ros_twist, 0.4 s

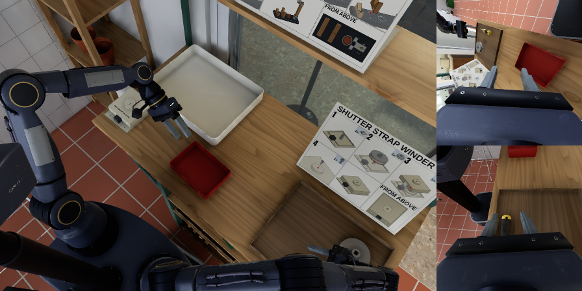R 356 -484 121, -1 76 -65, 100 -2 -4, 50. L 449 39 264, -14 -71 -69, -9 70 -70, 52. Base. Camera 72 -339 1157, 40 25 -88, 53 -85 0

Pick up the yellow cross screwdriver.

right_twist: {linear: {x: -0.074, y: -0.114, z: -0.073}, angular: {x: 0.03, y: -0.09, z: -0.25}}
right_gripper: {position: 0.050}
left_twist: {linear: {x: 0.025, y: -0.118, z: -0.016}, angular: {x: -0.44, y: -0.27, z: -0.45}}
left_gripper: {position: 0.052}
cmd_vel: {linear: {x: 0.000, y: 0.000}, angular: {z: 0.000}}
